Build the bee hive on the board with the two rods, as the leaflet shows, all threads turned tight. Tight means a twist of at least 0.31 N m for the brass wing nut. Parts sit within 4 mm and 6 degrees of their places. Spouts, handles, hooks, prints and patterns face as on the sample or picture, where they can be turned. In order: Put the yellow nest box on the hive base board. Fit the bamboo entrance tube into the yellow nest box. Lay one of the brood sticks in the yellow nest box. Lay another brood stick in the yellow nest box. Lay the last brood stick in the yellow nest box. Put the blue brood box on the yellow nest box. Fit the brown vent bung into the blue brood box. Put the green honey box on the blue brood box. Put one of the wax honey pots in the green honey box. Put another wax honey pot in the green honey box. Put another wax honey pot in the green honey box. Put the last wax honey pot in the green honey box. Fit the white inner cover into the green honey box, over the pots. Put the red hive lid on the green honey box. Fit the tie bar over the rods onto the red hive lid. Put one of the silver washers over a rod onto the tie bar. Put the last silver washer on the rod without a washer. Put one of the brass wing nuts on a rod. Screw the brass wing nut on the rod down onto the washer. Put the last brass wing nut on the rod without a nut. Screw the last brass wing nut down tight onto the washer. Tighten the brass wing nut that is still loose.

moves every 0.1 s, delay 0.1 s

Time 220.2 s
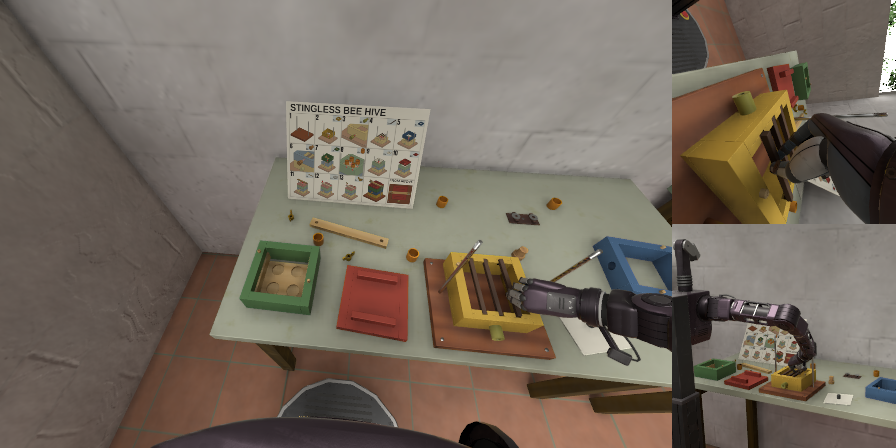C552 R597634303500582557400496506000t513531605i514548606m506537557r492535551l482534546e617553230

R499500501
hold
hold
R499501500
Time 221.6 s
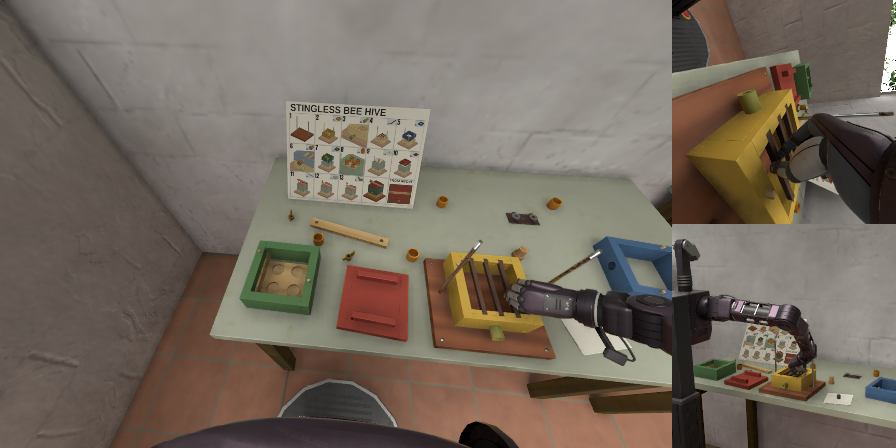C552 R597636303500582557400496506000t513531605i513549606m506537557r492535551l482534546e617553232

Rt500499500i500501500
Rt500497500i500503500
Rt500495500i500505500
Rt500493500i500507499m500500502r500500502l500500501
Rt500495500i500505499m500499503l500499502
Ri499502500m500499503l500499502
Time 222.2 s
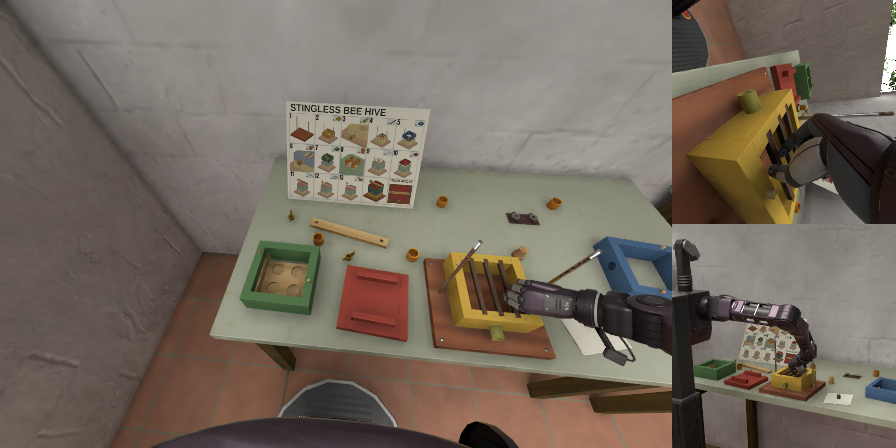C552 R597636303500582557400496506008t513525605i514555606m506537558r492535552l482534547e617553232

R499499500t499500500i499500500m500500503r500500502l500499502
R499493500i499499500
R499486500t500501500r500500502l500500502
R499480500m500500501e501494489
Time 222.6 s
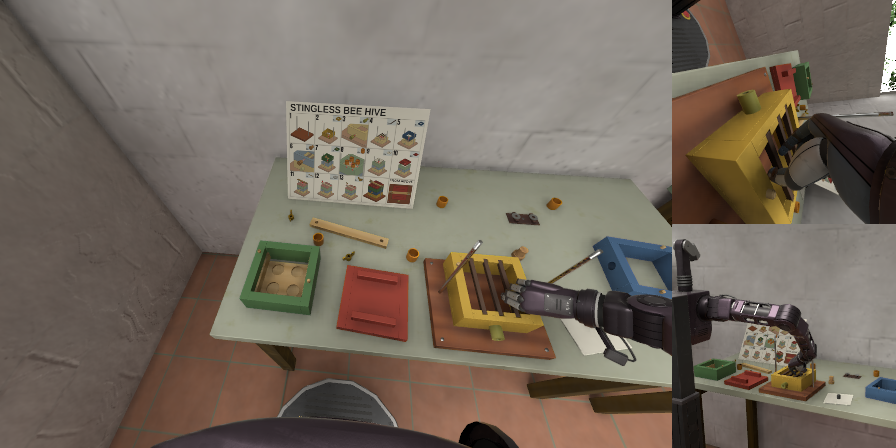C552 R597635303500582557400496506010t512523605i513556606m506536561r492534554l482533549e617553231

R499477500e500493489
R499484500r500499501
Re501498498
hold
